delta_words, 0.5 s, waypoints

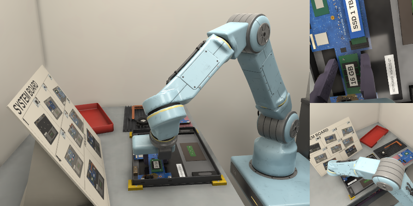R 16 369 684, -1 88 48, 100 -3 8, 39. Camera 1257, 0 29 96, 100 2 0

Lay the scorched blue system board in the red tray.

R right 7 up 8 away 1 tipright 2 close 10
